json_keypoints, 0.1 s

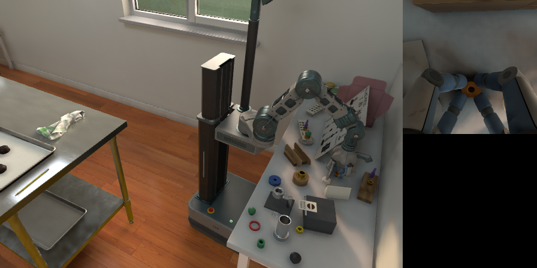R 544 -29 17, -1 3 -100, -72 -70 -1, 23, tips 0 -20 157, 22 0 156, 0 22 157, -20 0 157. Base. Camera 542 -1236 1017, -43 67 -61, 84 55 0
{"arm": {"points": [545.2, -31.9, 137.2, 559.1, -13.7, 17.4, 528.2, -43.9, 17.0], "thumb": [0.0, -19.7, 156.8], "index": [22.5, 0.0, 156.3], "middle": [0.0, 22.5, 156.6], "ring": [-19.7, 0.0, 157.2]}, "base": [0.0, 0.0, 0.000]}

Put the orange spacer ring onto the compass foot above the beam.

{"arm": {"points": [544.7, -31.9, 136.4, 553.0, -17.9, 16.6, 532.5, -37.9, 16.3], "thumb": [0.0, -8.8, 151.7], "index": [5.7, 0.0, 148.4], "middle": [0.0, 5.7, 148.5], "ring": [-1.9, 0.0, 148.1]}}
